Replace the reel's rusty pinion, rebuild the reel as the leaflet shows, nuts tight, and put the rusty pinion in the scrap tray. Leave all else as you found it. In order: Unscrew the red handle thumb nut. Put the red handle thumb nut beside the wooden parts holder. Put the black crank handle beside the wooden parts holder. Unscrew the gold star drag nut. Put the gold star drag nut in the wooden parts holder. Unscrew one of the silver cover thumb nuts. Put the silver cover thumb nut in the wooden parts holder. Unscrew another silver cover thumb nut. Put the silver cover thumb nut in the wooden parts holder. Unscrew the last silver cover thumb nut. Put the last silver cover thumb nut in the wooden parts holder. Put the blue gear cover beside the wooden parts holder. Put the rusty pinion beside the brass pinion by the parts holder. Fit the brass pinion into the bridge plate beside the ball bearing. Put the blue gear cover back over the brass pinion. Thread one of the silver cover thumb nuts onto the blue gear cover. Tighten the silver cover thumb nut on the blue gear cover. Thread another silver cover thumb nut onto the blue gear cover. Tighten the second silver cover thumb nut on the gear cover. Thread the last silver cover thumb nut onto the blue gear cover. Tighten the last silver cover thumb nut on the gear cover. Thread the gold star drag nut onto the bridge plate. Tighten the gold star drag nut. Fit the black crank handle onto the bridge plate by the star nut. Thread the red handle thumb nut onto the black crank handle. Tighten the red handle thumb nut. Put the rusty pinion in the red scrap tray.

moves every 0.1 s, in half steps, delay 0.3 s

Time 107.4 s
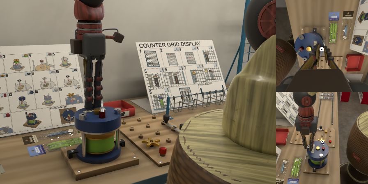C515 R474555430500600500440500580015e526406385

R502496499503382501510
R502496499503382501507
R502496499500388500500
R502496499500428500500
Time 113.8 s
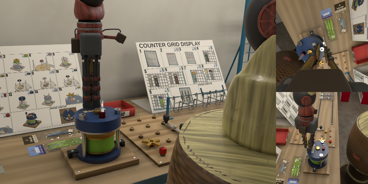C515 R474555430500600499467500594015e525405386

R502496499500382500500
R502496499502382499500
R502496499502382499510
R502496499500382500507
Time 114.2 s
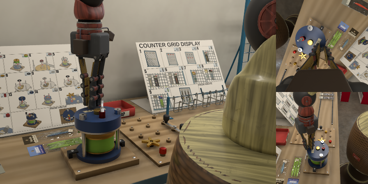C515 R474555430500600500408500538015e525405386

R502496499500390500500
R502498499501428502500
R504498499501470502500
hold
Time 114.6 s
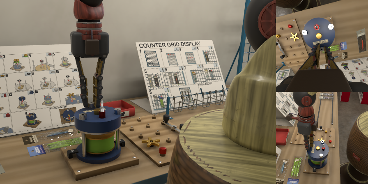C515 R474555430500600499409500458018e525405386

hold
hold
hold
R502498499500546500500
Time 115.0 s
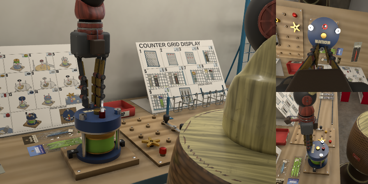C515 R474555430500600500421500439022e526405385

R502498499500592500500
R502496499500616500500
R502496499500618500500
R502496499500620500500
R502498499500620500500
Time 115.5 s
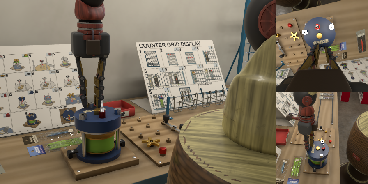C515 R474555430500600500403500475022e526405385

R502498499498618501500
R502498499498618501500
R502496499500618500500
R502496499500618500500
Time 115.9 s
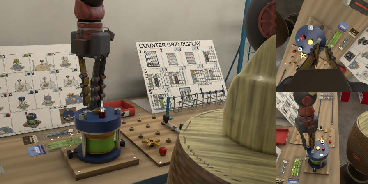C515 R474555430500600500417500555022e526405385

R501496497500618500500
R501498497498618501500
R502498499498618501500
R504498499500618500500
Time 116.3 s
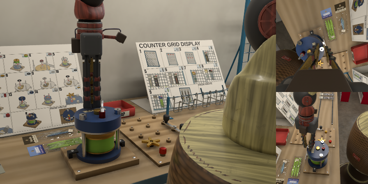C515 R474555430500600500485500599022e526405385

R504496499500618500500
R501496497500618500500
R502496499500618500500
R502498499500618500500
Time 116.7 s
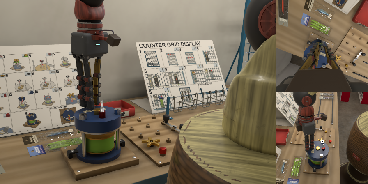C515 R474555430500600500563500578022e526405385

R502498499498618501500
R501498497499620503500
R501496497500620500500
R503496497500618500487
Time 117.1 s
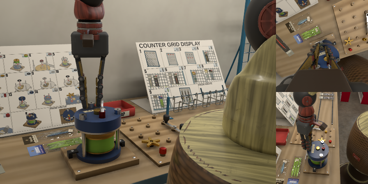C515 R474555430500600500600500506022e526405385

R502496499500618500500
R502498499500610500500
R502498499500572500500
hold
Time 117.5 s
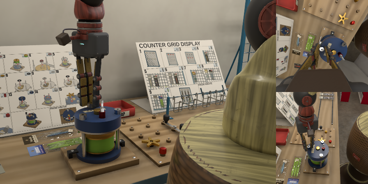C515 R474555430500600500571500430022e526405385

hold
R502496499500500500500
hold
hold
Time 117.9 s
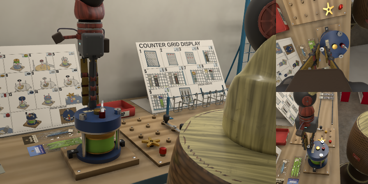C515 R474555430500600500536500407016e526405385

R502496499500454500500
R502496499500408500500
R502496499501382502500
R502496499500382500500
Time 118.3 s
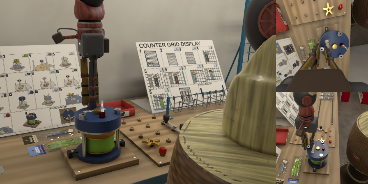C515 R474555430500600500537500407015e526405385

R502496499500382500500
R502496499502382499500
R502496499500382500500
R502496499500382500500
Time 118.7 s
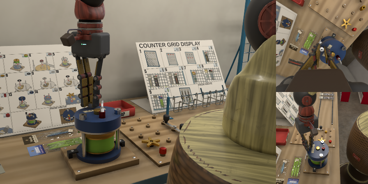C515 R474555430500600500593500463015e526405385

R502496499500382500500
R502496499500382500500
R502496499500382500500
R502496499500380500500
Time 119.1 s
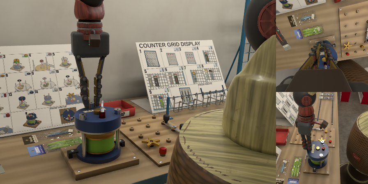C515 R474555430500600500590500544015e526405385

R504496499502380499500
R504496499503382501500
R504496499500382500500
R502496499500382500500
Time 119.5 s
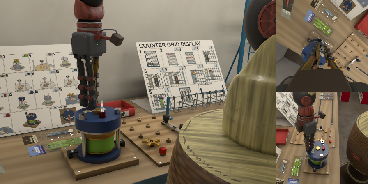C515 R474555430500600499528500596015e526405385

R502496499502382499500
R502496499502382499500
R502496499502382499500
R502496499500382500500
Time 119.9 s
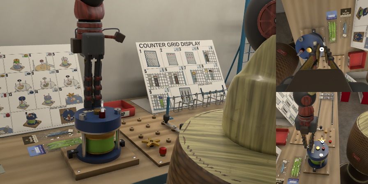C515 R474555430500600499457500590015e526405385

R502496499500382500500
R502496499502382499510
R502496499503380501507
R503496501501388502500
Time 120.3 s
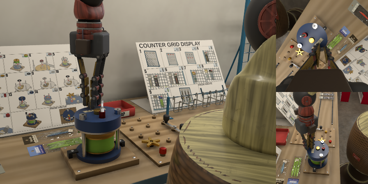C515 R474555430500600499402500519015e526405385

R503496501500428500500
hold
R501498497500496500500
hold
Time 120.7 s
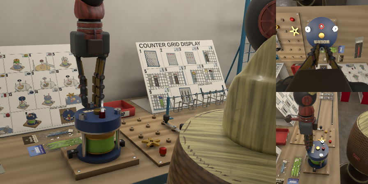C515 R474554430500600500418500443024e526405385

hold
hold
R502498499500546500500
R502498499500592500500
R502496499500616500500
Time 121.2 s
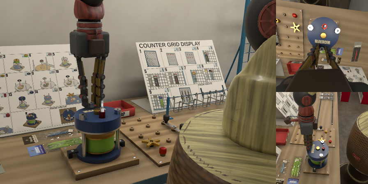C515 R474554430500600500421500439022e526405385

R502496499500616500500
R502496499500616500500
R502498499500618500500
R502498499500618500500
